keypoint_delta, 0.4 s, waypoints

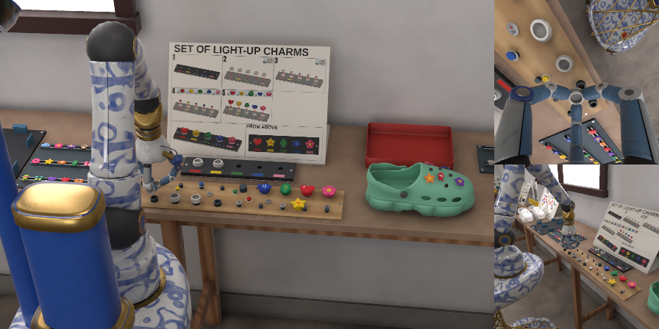R -276 1194 1609, -1 100 -1, -94 -1 -33, 21, tips 0 -19 133, 16 9 133, -16 9 132. Base. Camera 1236, -3 58 82, 100 4 0

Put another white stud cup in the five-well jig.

R639491586486501496514501505t500502499i497498499m502499499
